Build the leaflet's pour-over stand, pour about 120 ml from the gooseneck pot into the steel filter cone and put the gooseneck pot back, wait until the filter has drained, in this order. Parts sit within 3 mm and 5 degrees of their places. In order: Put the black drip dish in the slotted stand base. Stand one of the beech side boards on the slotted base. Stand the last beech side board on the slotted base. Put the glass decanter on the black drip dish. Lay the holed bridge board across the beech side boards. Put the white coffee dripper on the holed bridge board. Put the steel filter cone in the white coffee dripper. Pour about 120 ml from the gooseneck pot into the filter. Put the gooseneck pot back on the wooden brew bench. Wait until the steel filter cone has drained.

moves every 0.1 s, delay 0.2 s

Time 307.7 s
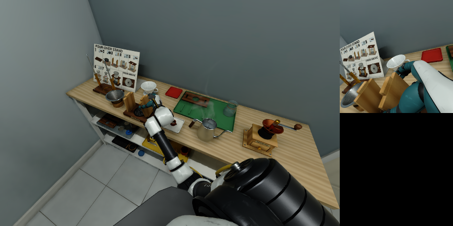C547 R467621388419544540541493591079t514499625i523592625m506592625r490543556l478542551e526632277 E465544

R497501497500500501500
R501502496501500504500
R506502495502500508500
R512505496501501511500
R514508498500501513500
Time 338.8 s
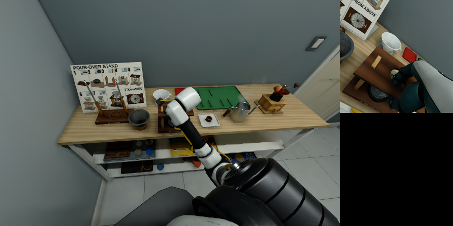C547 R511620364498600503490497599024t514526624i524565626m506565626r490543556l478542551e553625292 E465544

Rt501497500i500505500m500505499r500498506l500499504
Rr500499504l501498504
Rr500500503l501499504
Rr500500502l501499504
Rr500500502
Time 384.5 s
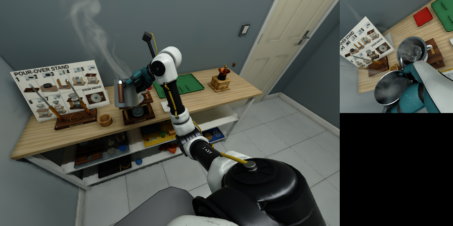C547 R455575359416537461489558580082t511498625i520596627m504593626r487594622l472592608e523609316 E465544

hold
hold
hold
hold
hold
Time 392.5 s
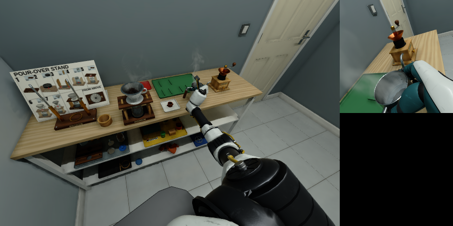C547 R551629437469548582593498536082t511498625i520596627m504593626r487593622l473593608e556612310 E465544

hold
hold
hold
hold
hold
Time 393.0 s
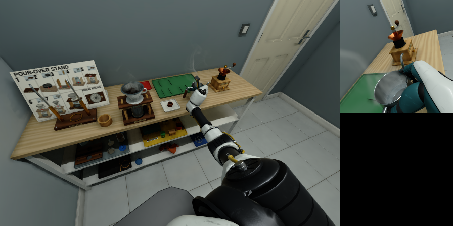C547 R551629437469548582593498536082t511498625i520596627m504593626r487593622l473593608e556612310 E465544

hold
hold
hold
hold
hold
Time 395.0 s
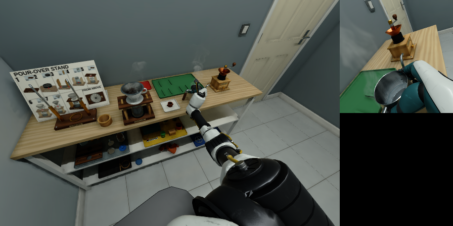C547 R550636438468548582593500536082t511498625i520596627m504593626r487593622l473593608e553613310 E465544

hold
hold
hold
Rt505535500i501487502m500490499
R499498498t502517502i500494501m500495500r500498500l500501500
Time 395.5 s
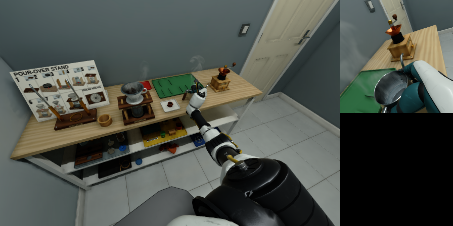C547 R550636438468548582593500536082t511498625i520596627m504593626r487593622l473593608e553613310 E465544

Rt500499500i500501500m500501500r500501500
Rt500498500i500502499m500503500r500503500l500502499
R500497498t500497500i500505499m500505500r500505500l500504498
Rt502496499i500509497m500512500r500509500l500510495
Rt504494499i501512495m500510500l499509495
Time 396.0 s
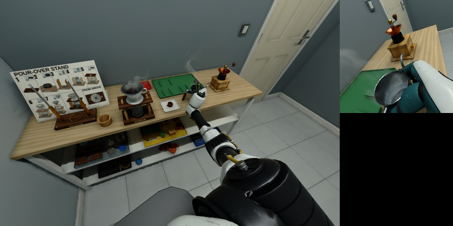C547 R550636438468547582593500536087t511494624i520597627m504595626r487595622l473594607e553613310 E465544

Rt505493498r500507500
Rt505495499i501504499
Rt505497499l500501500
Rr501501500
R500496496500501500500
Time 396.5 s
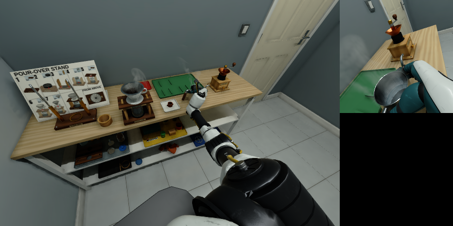C547 R550636438468548582593500536096t514486622i521605624m504606626r487606622l472604602e553613310 E465544

R502493491t503500500
R504490485499502500500
R506488479t502502501
R507484476498502500500
R507481476t499503501
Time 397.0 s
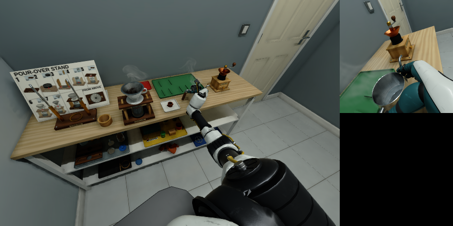C547 R551634435470548582594500535096t517484622i521606624m504606626r488607622l472604602e556614308 E465544

R506474479499501499500t497502501
R506471480t497501500
R505467481
R505468482
R504472486
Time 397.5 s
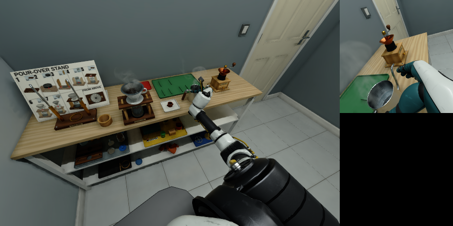C547 R555624425472550582594500533096t515488623i521606624m504606626r488607622l472604602e570613302 E465544

R503479489
R501488494
R500493497
hold
R499498499
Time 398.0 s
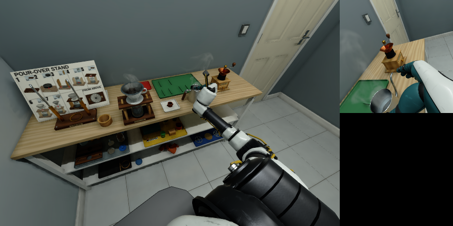C547 R557613419472550582594500533096t515488623i521606624m504606626r488607622l472604602e581606301 E465544

hold
hold
hold
R499499499
hold
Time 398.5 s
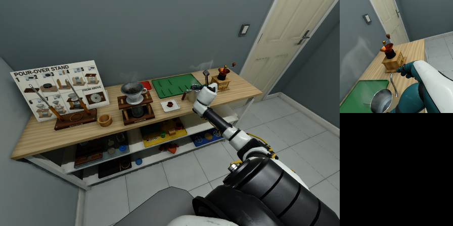C547 R557613419472550582594500533096t515488623i521606624m504606626r488607622l472604602e581606301 E465544

hold
hold
hold
hold
hold
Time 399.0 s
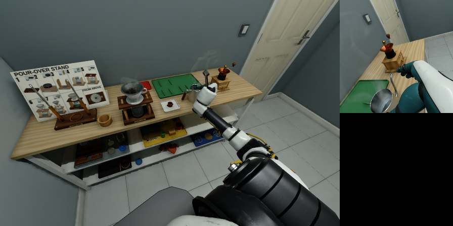C547 R557613419472550582594500533096t515488623i521606624m504606626r488607622l472604602e581606301 E465544

hold
hold
hold
hold
hold
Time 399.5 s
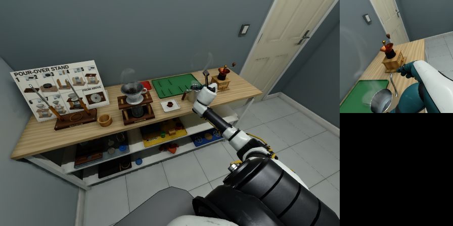C547 R557613419472550582594500533096t515488623i521606624m504606626r488607622l472604602e581606301 E465544

hold
hold
hold
hold
hold
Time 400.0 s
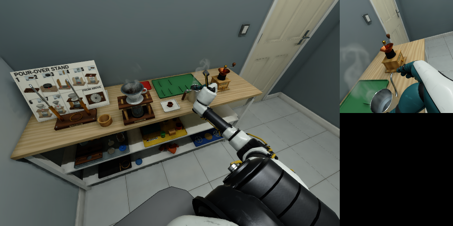C547 R557613419472550582594500533096t515488623i521606624m504606626r488607622l472604602e581606301 E465544

hold
hold
hold
hold
hold
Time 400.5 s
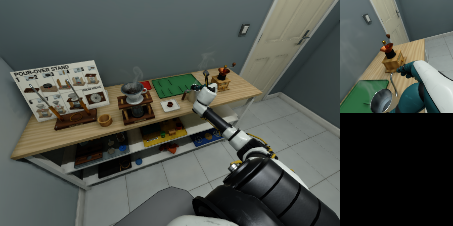C547 R557613419472550582594500533096t515488623i521606624m504606626r488607622l472604602e581606301 E465544

hold
hold
hold
hold
hold
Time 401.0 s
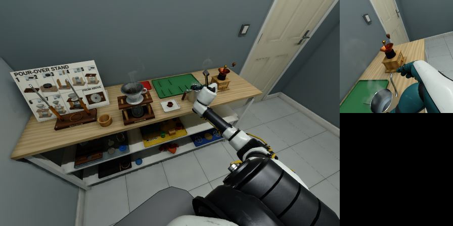C547 R557613419472550582594500533096t515488623i521606624m504606626r488607622l472604602e581606301 E465544

hold
hold
hold
hold
hold
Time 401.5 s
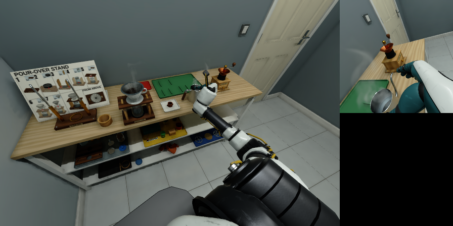C547 R557613419472550582594500533096t515488623i521606624m504606626r488607622l472604602e581606301 E465544

hold
hold
hold
hold
hold
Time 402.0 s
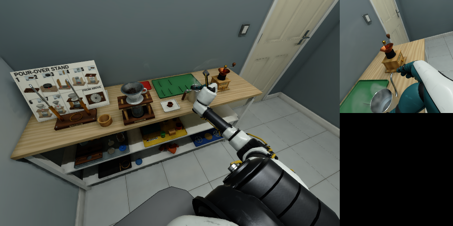C547 R557613419472550582594500533096t515488623i521606624m504606626r488607622l472604602e581606301 E465544

hold
hold
hold
hold
hold
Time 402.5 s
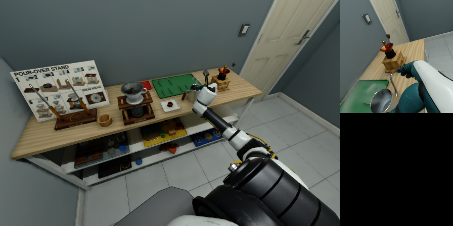C547 R557613419472550582594500533096t515488623i521606624m504606626r488607622l472604602e581606301 E465544

hold
hold
hold
hold
hold
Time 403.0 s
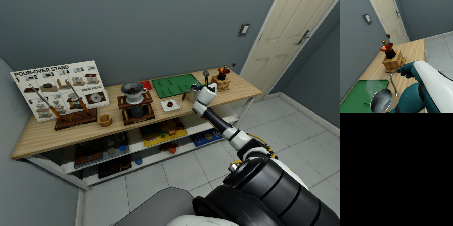C547 R557613419472550582594500533096t515488623i521606624m504606626r488607622l472604602e581606301 E465544

hold
hold
hold
hold
hold
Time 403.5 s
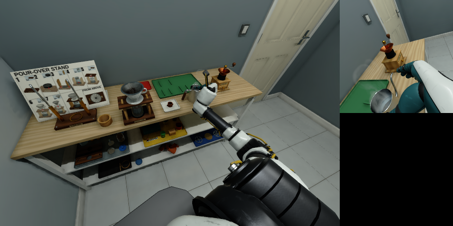C547 R557613419472550582594500533096t515488623i521606624m504606626r488607622l472604602e581606301 E465544

hold
hold
hold
hold
hold
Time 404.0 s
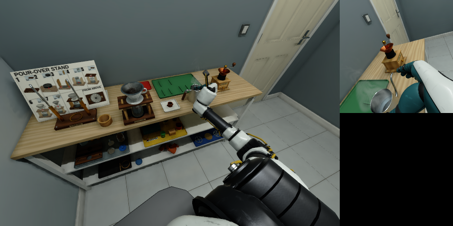C547 R557613419472550582594500533096t515488623i521606624m504606626r488607622l472604602e581606301 E465544

hold
hold
hold
hold
hold
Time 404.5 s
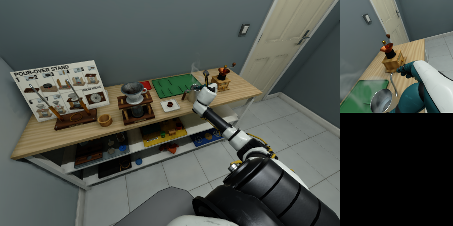C547 R557613419472550582594500533096t515488623i521606624m504606626r488607622l472604602e581606301 E465544

hold
hold
hold
hold
hold
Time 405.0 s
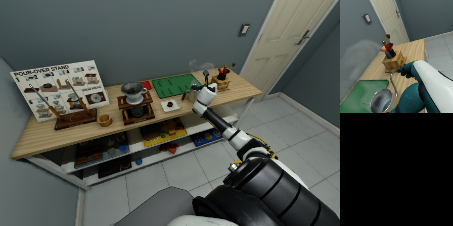C547 R557613419472550582594500533096t515488623i521606624m504606626r488607622l472604602e581606301 E465544

hold
hold
hold
hold
hold
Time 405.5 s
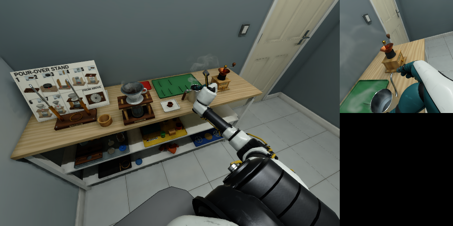C547 R557613419472550582594500533096t515488623i521606624m504606626r488607622l472604602e581606301 E465544

hold
hold
hold
hold
hold
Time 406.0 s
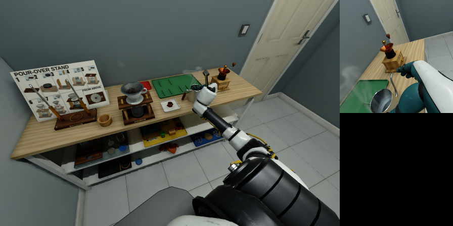C547 R557613419472550582594500533096t515488623i521606624m504606626r488607622l472604602e581606301 E465544

hold
hold
hold
hold
hold
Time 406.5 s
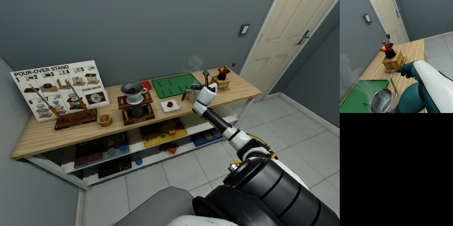C547 R557613419472550582594500533096t515488623i521606624m504606626r488607622l472604602e581606301 E465544

hold
hold
hold
hold
hold
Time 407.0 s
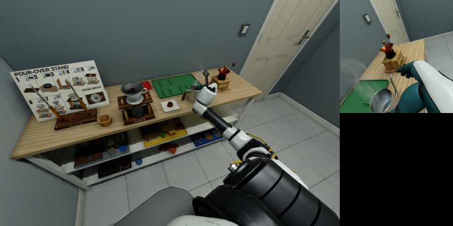C547 R557613419472550582594500533096t515488623i521606624m504606626r488607622l472604602e581606301 E465544

hold
hold
hold
hold
hold
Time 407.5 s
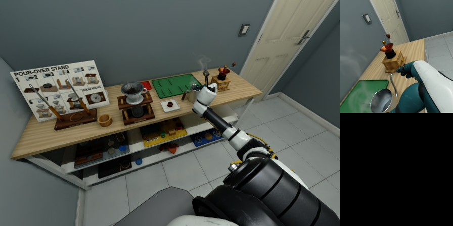C547 R557613419472550582594500533096t515488623i521606624m504606626r488607622l472604602e581606301 E465544

hold
hold
hold
hold
hold
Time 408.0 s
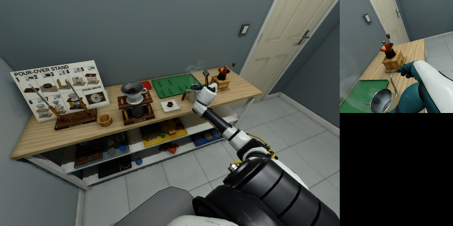C547 R557613419472550582594500533096t515488623i521606624m504606626r488607622l472604602e581606301 E465544

hold
hold
hold
hold
hold
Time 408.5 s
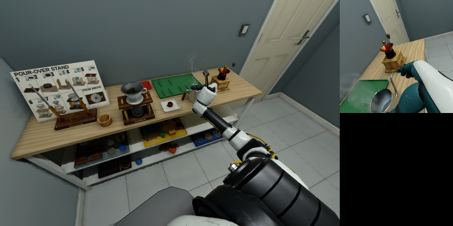C547 R557613419472550582594500533096t515488623i521606624m504606626r488607622l472604602e581606301 E465544

hold
hold
hold
hold
hold
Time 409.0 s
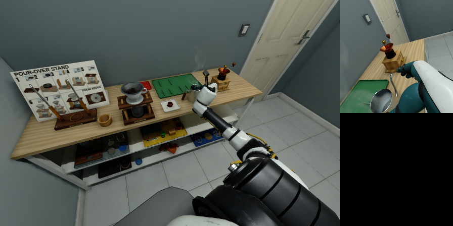C547 R557613419472550582594500533096t515488623i521606624m504606626r488607622l472604602e581606301 E465544

hold
hold
hold
hold
hold
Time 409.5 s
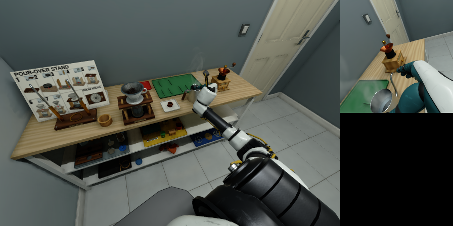C547 R557613419472550582594500533096t515488623i521606624m504606626r488607622l472604602e581606301 E465544

hold
hold
hold
hold
hold
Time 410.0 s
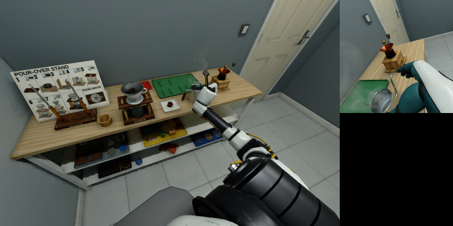C547 R557613419472550582594500533096t515488623i521606624m504606626r488607622l472604602e581606301 E465544

hold
hold
hold
hold
hold
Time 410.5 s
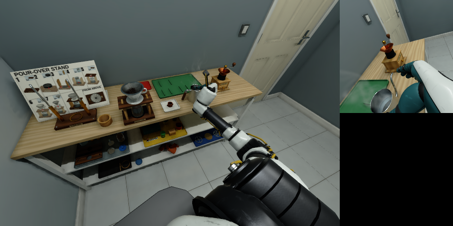C547 R557613419472550582594500533096t515488623i521606624m504606626r488607622l472604602e581606301 E465544

hold
hold
hold
hold
hold
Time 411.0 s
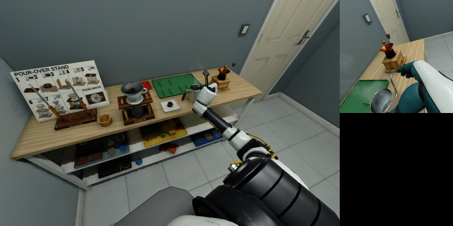C547 R557613419472550582594500533096t515488623i521606624m504606626r488607622l472604602e581606301 E465544

hold
hold
hold
hold
hold
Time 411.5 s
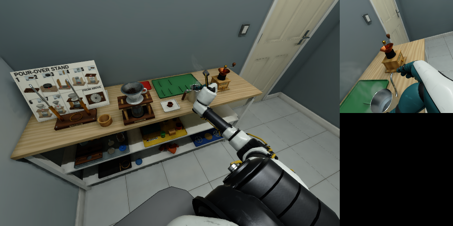C547 R557613419472550582594500533096t515488623i521606624m504606626r488607622l472604602e581606301 E465544

hold
hold
hold
hold
hold
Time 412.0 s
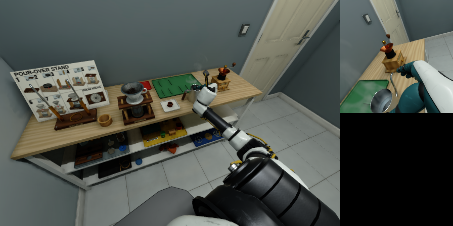C547 R557613419472550582594500533096t515488623i521606624m504606626r488607622l472604602e581606301 E465544

hold
hold
hold
hold
hold
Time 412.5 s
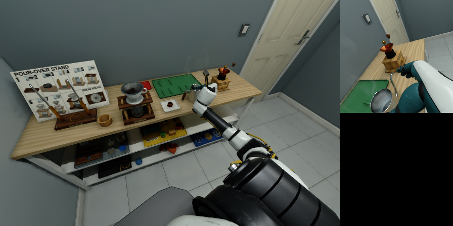C547 R557613419472550582594500533096t515488623i521606624m504606626r488607622l472604602e581606301 E465544

hold
hold
hold
hold
hold
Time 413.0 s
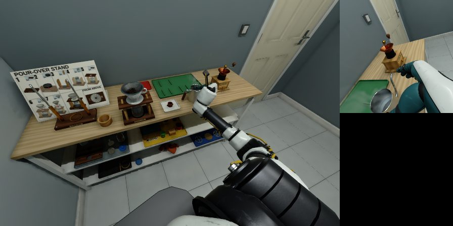C547 R557613419472550582594500533096t515488623i521606624m504606626r488607622l472604602e581606301 E465544

hold
hold
hold
hold
hold
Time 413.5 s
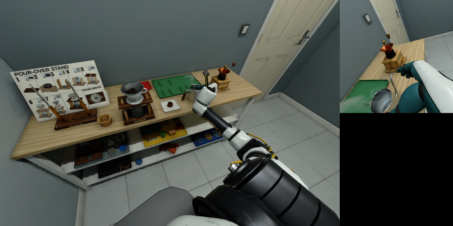C547 R557613419472550582594500533096t515488623i521606624m504606626r488607622l472604602e581606301 E465544

hold
hold
hold
hold
hold
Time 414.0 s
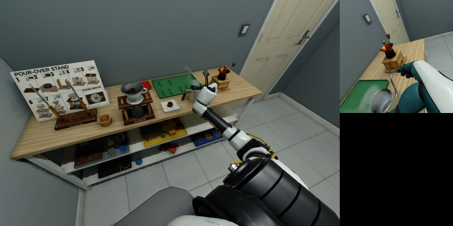C547 R557613419472550582594500533096t515488623i521606624m504606626r488607622l472604602e581606301 E465544

hold
hold
hold
hold
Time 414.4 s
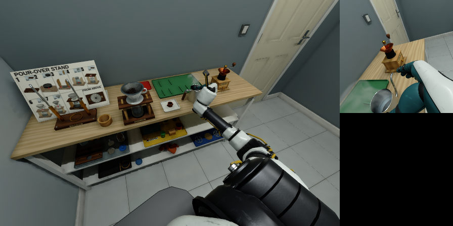C547 R557613419472550582594500533096t515488623i521606624m504606626r488607622l472604602e581606301 E465544

hold
hold
hold
hold
hold
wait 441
done
